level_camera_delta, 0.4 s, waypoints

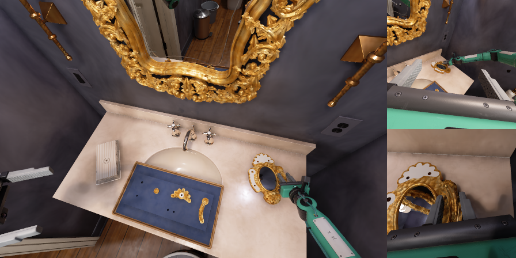R 372 911 243, -3 61 79, 100 -1 4, 30. L -335 353 60, 93 22 28, 31 -14 -94, 110. Camera 947, -7 86 50, 100 8 0

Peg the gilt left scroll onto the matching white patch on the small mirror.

R489463496501500500503 L500500500500500500500
